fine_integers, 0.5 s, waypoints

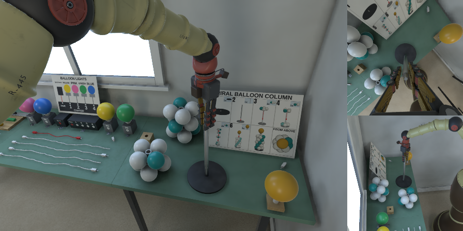R 700 2 328, 1 0 -100, -28 -96 0, 23. Camera 192 -329 822, 57 56 -60, 63 -77 -10
69959,213,32846,-31069,4486,-89,2320

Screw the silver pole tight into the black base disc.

69968,169,32846,-31070,4486,-65,0
